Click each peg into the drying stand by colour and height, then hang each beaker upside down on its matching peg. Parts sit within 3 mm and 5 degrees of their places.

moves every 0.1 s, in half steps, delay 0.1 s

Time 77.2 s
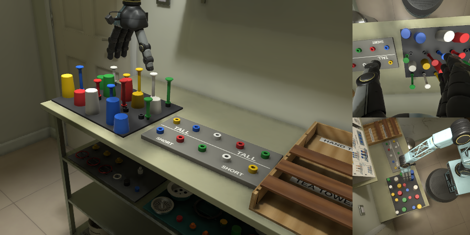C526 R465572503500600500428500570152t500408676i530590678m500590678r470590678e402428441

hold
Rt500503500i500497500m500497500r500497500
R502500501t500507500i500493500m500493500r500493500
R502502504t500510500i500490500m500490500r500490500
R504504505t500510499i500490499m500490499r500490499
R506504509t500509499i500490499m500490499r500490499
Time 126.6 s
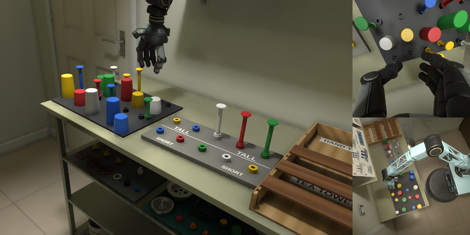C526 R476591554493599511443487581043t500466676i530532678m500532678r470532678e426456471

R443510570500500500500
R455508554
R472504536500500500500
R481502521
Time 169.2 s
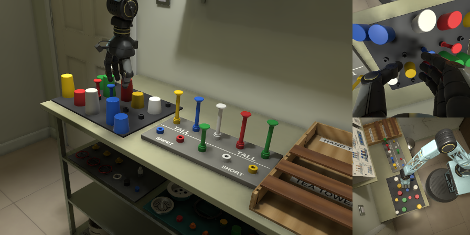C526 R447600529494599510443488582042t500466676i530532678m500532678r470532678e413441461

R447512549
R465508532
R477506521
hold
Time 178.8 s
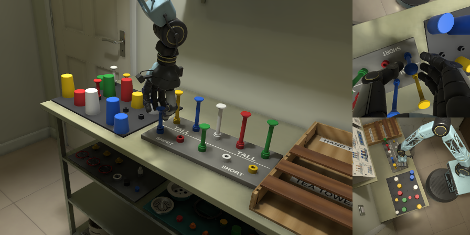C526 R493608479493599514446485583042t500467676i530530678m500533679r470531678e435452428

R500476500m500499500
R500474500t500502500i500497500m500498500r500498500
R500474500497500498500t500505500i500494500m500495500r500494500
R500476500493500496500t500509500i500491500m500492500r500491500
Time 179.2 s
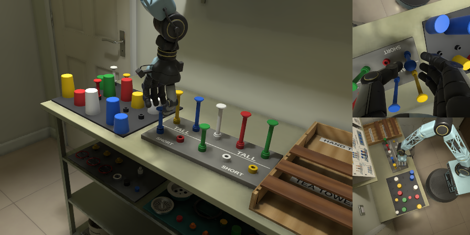C526 R493603479493599513446485583040t500467676i530530678m500531678r470531678e432448427

R499482502492500495500t500511500i500489500m500490500r500490500
R499490502492500495500t500512500i500488500m500489500r500489500
R499496502492500495500t500511500i500494500m500489500r500490500
R499500502492500495500t500505500i500494500m500494500r500495500
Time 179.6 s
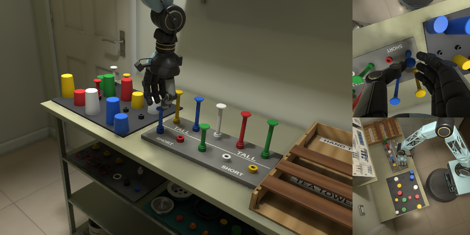C526 R493600479497600508446491584017t500479676i530517679m500520678r470519678e428446432

Rt500501500i500498500m500499500r500499500
R500502500t500504499i500495499m500498499r500498499
R501504498t500501500i500499500m500498500r500498500
R500504500t500503499i500498499m500497499r500498499
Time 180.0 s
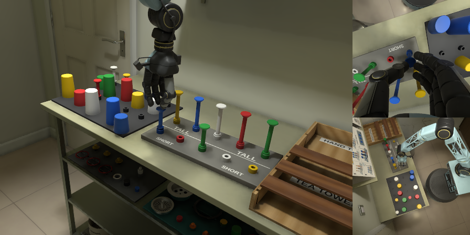C526 R493600479498600505446495584008t500484675i530513678m500515678r470515678e428445434

R499506502t500508497i500496498m500495498r500496499
R500508500t500501500i500499500m500499500r500500501
R498512499t500503499i500498500m500498500r500498500
R500516500t500497502i500503501m500502501r500501501
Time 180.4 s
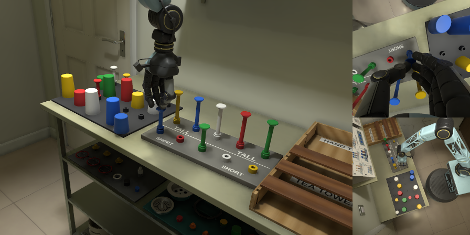C526 R493601479498600505446495584001t500488674i530511677m500512677r470513678e429446435

R498522499t500496502
R500526500t500494503
R499526502t500492504i500501500
R499520502t500492504m500502501
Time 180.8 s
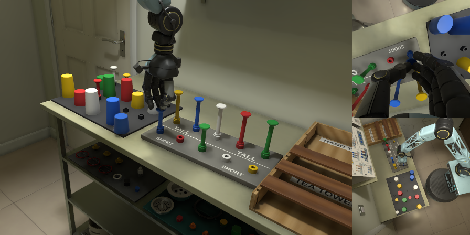C526 R493603479499600505446495584000t500489673i530513678m500512677r470513678e429447435

Rt500491505m500502502
Rt500490505
R499522502t500489506m500503502
Rt500489506
Rt500488506m500504502
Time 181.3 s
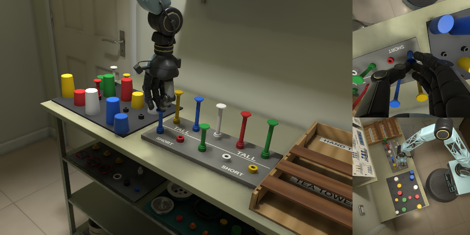C526 R493603479499600504446496584000t500488674i530513678m500511678r470513678e429447436

Rt500487506m500504502
Rt500486506m500505502
Rt500486506
R499518502t500485506
R497502501t500484506
R499480502m500504501
R499458502t500487504m500500499
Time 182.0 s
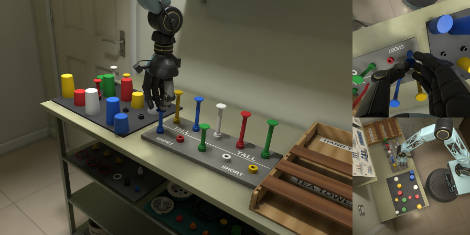C526 R493602479499600504446496584011t500481678i530513678m500516679r470513678e428446435

R495442511t500500499m500498499
R483442534t500509497m500497499
R475450557t500509496i500501500m500499499r500502500
R465462580501498503500t500503497i500505500m500504500r500505500
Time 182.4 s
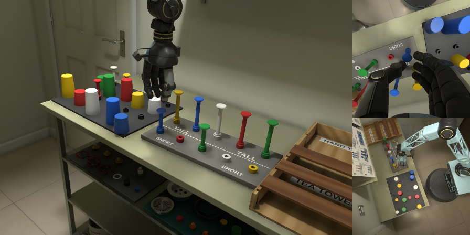C526 R491591484499600505446495584012t500479678i530513678m500514678r470513678e421440436

R458472594502496501500t500496498i500508500m500508500r500508500
R454484601502496501500t500491499i500511500m500511500r500510500
R453494603502496501500t500489500i500511500m500511500r500511500
R455504602502496504500t500488500i500511500m500511500r500512500
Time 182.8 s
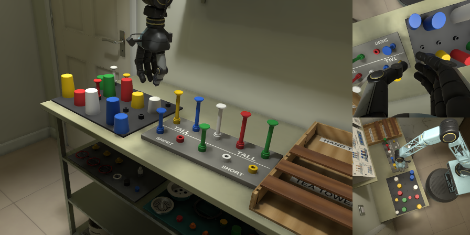C526 R482586503498600506444494583023t500476676i530522678m500523678r470522678e418439445

R455512602502496504500t500492500i500508500
R455520602503496502500
R455524602503494502500
R455524599503494502500
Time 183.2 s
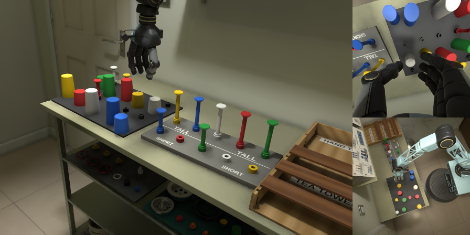C526 R473588524496600507442492581041t500467676i530532678m500531678r470532678e419443455

R458524599503496502500
R456522600503496502500
R454522601503496502500
R455522599503496502500
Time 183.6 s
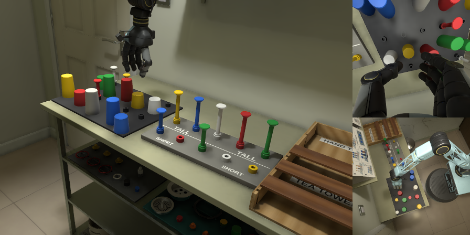C526 R465593542494599508439490579042t500466676i530532678m500532678r470532678e420448464

R453522598503496499500
R454526594502496501500
R454528589502496501500
R464526574
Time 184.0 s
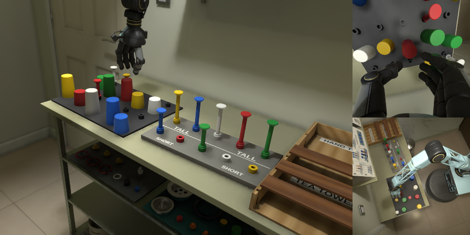C526 R454598565492599509437488577042t500466676i530532678m500532678r470532678e420456481

R470520557503498499500
R479514536
R487510520
R496504509
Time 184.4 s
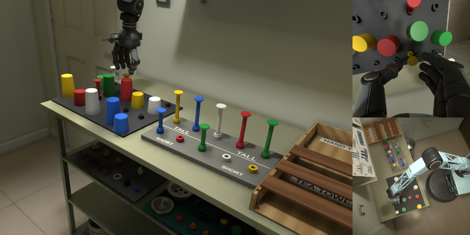C526 R449602576492599509436488576042t500466676i530532678m500532678r470532678e419460487

hold
R500498500
hold
R500500500
hold
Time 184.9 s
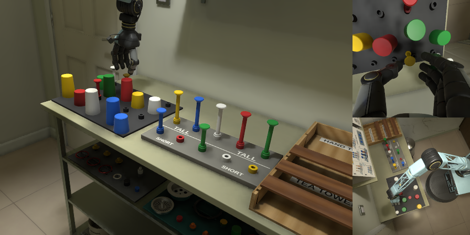C526 R448602577492599510436488576042t500466676i530532678m500532678r470532678e419460487

hold
hold
R498504499
R498522499
R499542497
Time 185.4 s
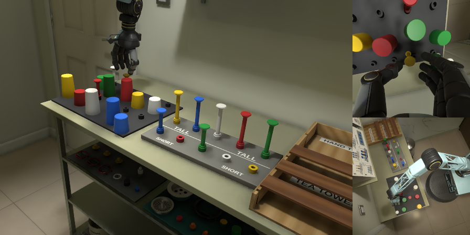C526 R448604576492599510436487576042t500466676i530532678m500532678r470532678e419461488

R499548497
R498540499t500502500i500499500m500498500r500498500
R498524499t500505500i500495500m500495500r500494500
R500516500t500509500i500492500m500491500r500491500
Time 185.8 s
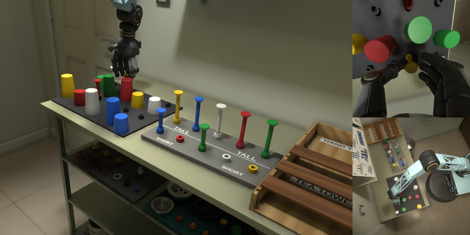C526 R448612576492599510436487576038t500468676i530531678m500530678r470530678e421466490

R500508500t500511500i500489500m500489500r500489500
Rt500512500i500489500m500489500r500489500
Rt500501500i500499500m500499500r500499500
Rt500505498i500498499m500497499r500497499
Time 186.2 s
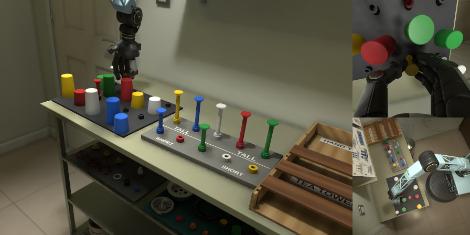C526 R448613576492599510436487576017t500478676i530520678m500519678r470519678e422466490

Rt500510496i500495498m500494498r500494498
Rt500516494i500491497m500490497r500490497
hold
Rt500509497i500496499m500491497
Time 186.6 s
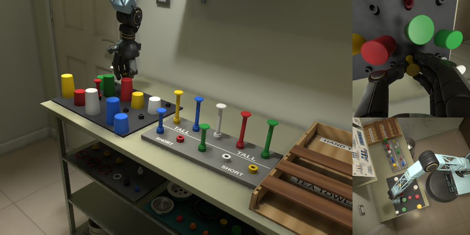C526 R448613576492599510436487576009t500486673i530514675m500518678r470512676e421466490

R500498500i500498500m500489497
R500488500r500499500
R501474498i500499500r500499500
R505452496t500508497i500499500m500488496r500499500
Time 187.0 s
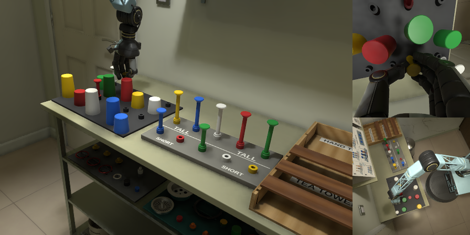C526 R448611576492599510436487576009t500486673i530512675m500518678r470510675e421465490

R513432492i500499500r500499500
R533418478
R550416463
R565424447
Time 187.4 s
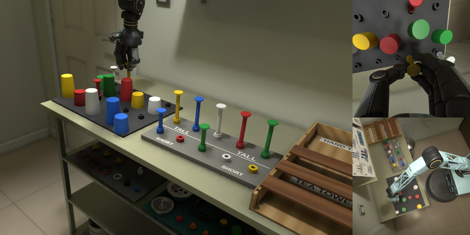C526 R454596572493599510436488576009t500486673i530511675m500518678r470509675e420457482

R572436437
R574446426
R573452421499502502500
R570460414
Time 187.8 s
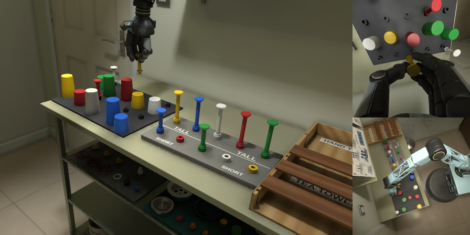C526 R469584557492599510436487576009t500486673i530511675m500518678r470509675e422451469

R569464411
R566468409
R564472405
R562474404500502500500
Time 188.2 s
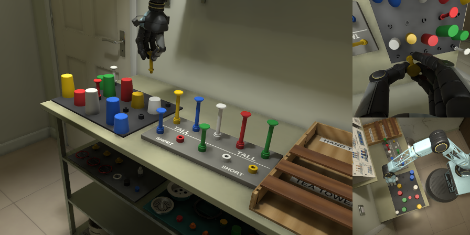C526 R482577539492599510437487576009t500486673i530511675m500518678r470509675e424447457

R563478403t500507498i500499500m500487496r500499500
R563482403
R563486403
R563488403
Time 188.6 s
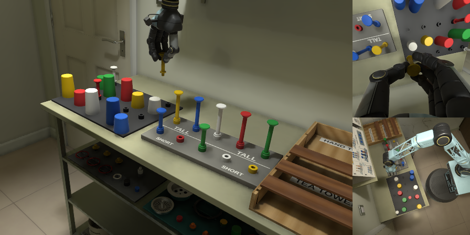C526 R495573519492599511437487577009t500486674i530510675m500518678r470509675e426446445

R564490401498502499500
R566496402
R566502402
R566508405
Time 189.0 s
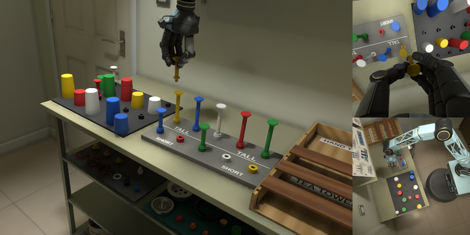C526 R509572498492599510438487577009t500486674i530510675m500518678r470509675e430447436

R568512406500502500500t500507498m500486495
R568516406
R570520407t500506498
R570526410
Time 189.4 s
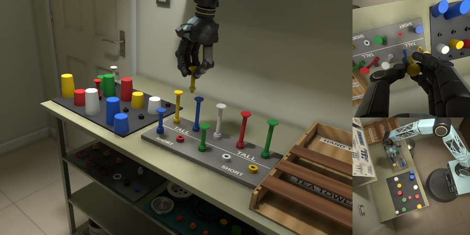C526 R523575479492599511439487578009t500486674i530510675m500518678r470509675e436453427

R569532411498502499500i500501501m500487496r500501501
R569536411t500505499
R568540413
R567544415t500504499m500489496
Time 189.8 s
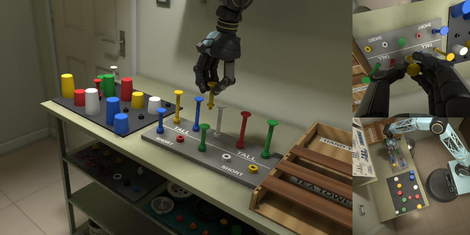C526 R537582460492599510439487578009t500485675i530511676m500518678r470510676e445463420

R567550419500502500500t500503499i500501500m500490496r500501500
R567552419t500502500i500502501m500491497
R565556421t500501500r500502501
R563556421
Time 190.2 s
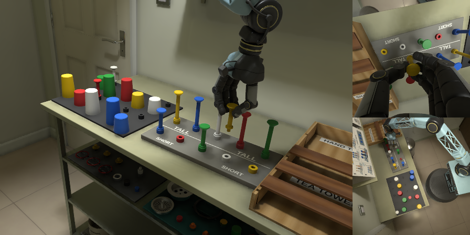C526 R551593444491599510440486579010t500484675i530512677m500518678r470510676e454477413

R559554426i500501500m500492497
R552544434i500501500r500501500
R542534446t500501499m500493498r500501500
R528520464i500501500
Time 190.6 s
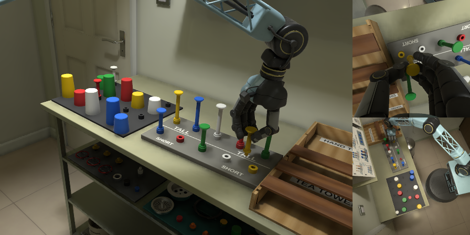C526 R562602430491599510440486579010t500484675i530513677m500518678r470512677e461493409

R519512479t500502499m500492497
R508506491t500505499i500499500m500492497r500499500
Rt500508497i500498499m500491496r500498499
Rt500509497i500497499m500490497
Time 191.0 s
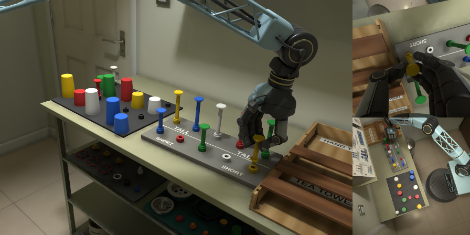C526 R565604427492599510440487579010t500484675i530513677m500517678r470512677e462496408

R500498500t500507497r500498499
Rt500506498i500499500
Rt500505498m500489496
Rm500490496
Rt500504499i500501500m500491497r500501500
hold
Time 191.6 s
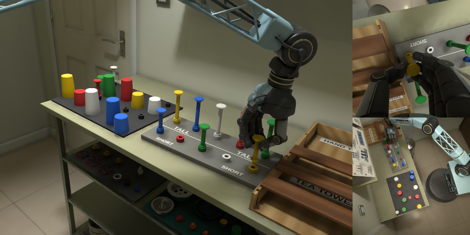C526 R565604427492599510440487579009t500485675i530511676m500518678r470510676e462496408

Rt500504499m500490496
Rm500490497
R502506501
R503514502501500503500
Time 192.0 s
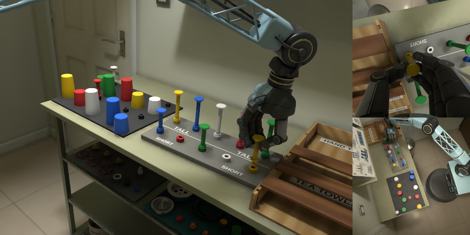C526 R565604427492599510440487579010t500484675i530512676m500518678r470511676e462496408

R503518502
R502514501
R500508500
R500506500
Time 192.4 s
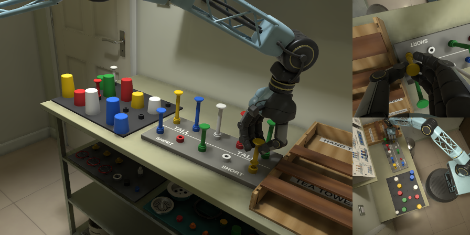C526 R565607427491599510440486579010t500484675i530512676m500517679r470511676e463499408

R500506500
hold
hold
hold
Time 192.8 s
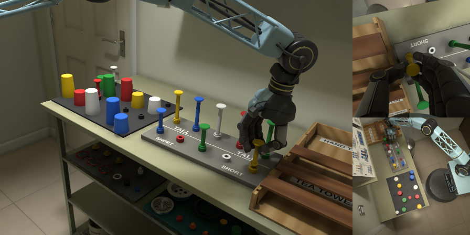C526 R565608427491599510440486579009t500484675i530512676m500517678r470511676e463500408

R501504498502500501500t500506498i500499500m500490496r500499500
R502506497502500504500t500511496i500496499m500486495r500496499
R502510497502500504500t500515494i500495498m500485494r500495498
R501514498503500502500i500495498m500484494r500495498
R501518498m500483494
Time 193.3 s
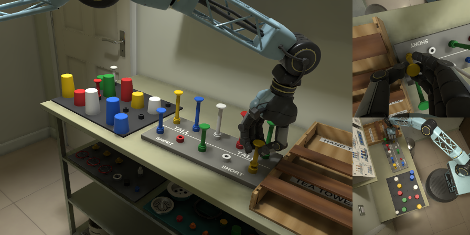C526 R566609427489599512440484579008t500487674i530508675m500518678r470507675e464503408

R499522497m500481493r500498500
R500520500i500499500
R497516501
R497518501
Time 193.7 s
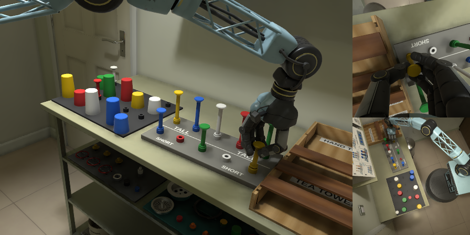C526 R566610426489599513440483578007t500488674i530506674m500519678r470505674e465505407

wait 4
R498508499t500505498m500490497
R498502499t500500501m500499500
R500502500t500499500i500501500m500500501r500501500
Rm500500499
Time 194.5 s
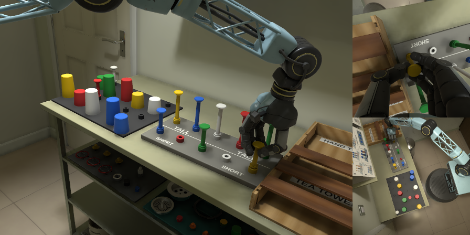C526 R566610426489599513440483578009t500487674i530506674m500520678r470504675e464504407

Rt500499499i500502500m500500499r500502500
Ri500502500m500500499r500502500
Rt500494500i500506501m500504500r500506501
Rt500489501i500511502m500507500r500513502
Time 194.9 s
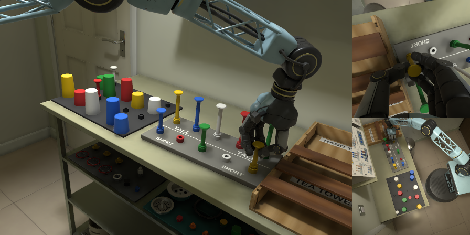C526 R566610426489599513440483578011t500486674i530508674m500521678r470506674e465504408

Rt500489502i500512503m500506500r500514503
Rt500493502i500509502m500502500r500511502
R497496501i500506501m500499500r500506501
R495488504t500495501i500507501m500502500r500507501
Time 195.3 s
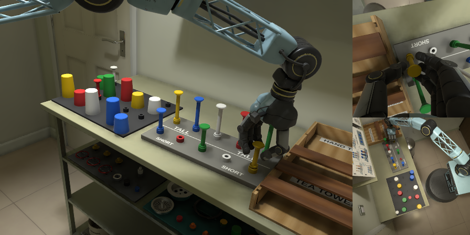C526 R566610426489599513440483578028t500476675i530520677m500527678r470521677e464504408

R493480507t500492500i500509501m500506500r500509501
R496476507t500492500i500509501m500507500r500509501
R498478503t500494500m500504500r500506500
R500478500i500503500m500501500
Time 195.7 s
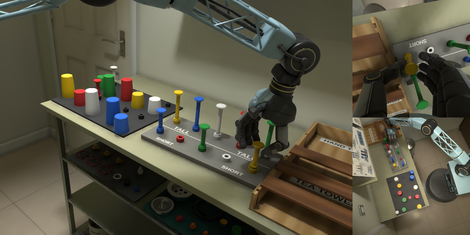C526 R565607427489599513440483578038t500469676i530528678m500531678r470529678e464501408

R500474500t500502500i500497500m500498500r500497500
R500472500497500498500t500507500i500493500m500494500r500493500
R499474502493500496500t500510500i500490500m500491500r500490500
R498482503490500493500t500512500i500489500m500489500r500489500
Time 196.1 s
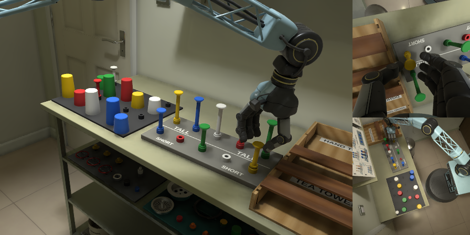C526 R565602427490599511440485579035t500471676i530527678m500529678r470527678e462496409

R498490503490500493500t500512500i500489500m500489500r500488500
R499496502491500492500t500505500i500494500m500489500r500495500
R498498499493500493500t500505500i500495500m500495500r500495500
R498500499495500497500t500501500i500499500m500499500r500499500
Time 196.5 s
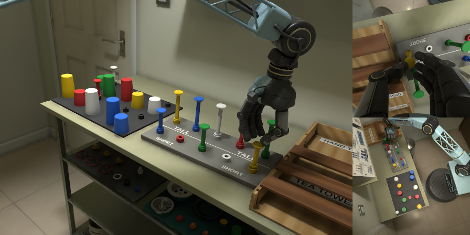C526 R565600428495600505440493579011t500481676i530516678m500516678r470516678e460490411

Rt500506498i500497499m500499499r500496499
R501502503t500502500i500499500m500498500r500499500
R499504502t500504499i500497499m500498499r500498499
R499504502t500507498i500495499m500496499r500496499
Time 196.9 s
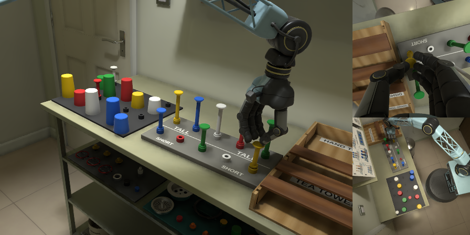C526 R565600428496600503440495580006t500485675i530514678m500515678r470513678e460490412

R500508500t500499500i500500501m500499500r500500501
R500512500t500498501i500502501r500501501
R498516499
R497520501t500497502i500501500r500501500
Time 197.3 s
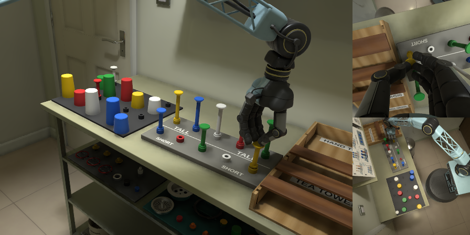C526 R565601427496600503440495580002t500487675i530513678m500513678r470513678e460491412

R496526502t500496502
R496528502
R496530502t500495503m500500501
hold
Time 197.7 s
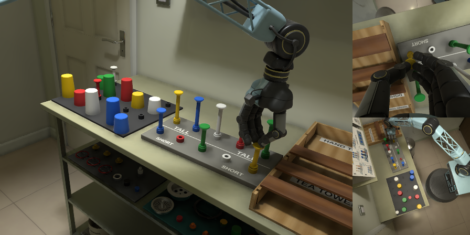C526 R565603427497600503440496580002t500488674i530513678m500513678r470513678e460491412

Rt500494503
Rt500493503
Rm500501501
Rt500492504
Rt500492504
Rt500491504
hold
R499520502t500490504m500502501
R499502502
R496480502t500489505
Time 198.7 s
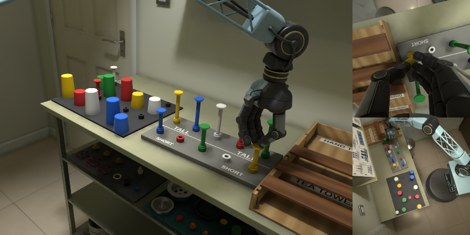C526 R565602427497600503440496580002t500487675i530513678m500512678r470513678e460491412

R495456504
R486438510t500499500m500500499
R465438528t500505498
R445446545500498500500t500506497
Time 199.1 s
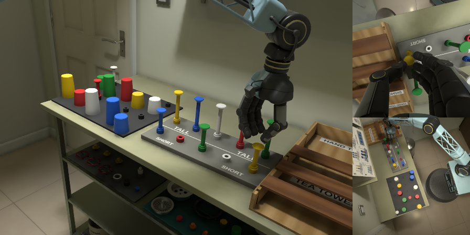C526 R563595428496600503440495580013t500478679i530513678m500514679r470513678e458486412

R426458559500494500500t500501498i500504500m500504500r500504500
R415468569502492501500t500496499i500508500m500507501r500507500
R410482573501492503500t500492499i500510499m500510500r500510499
R409488574501492503500t500489500i500511500m500511500r500511500
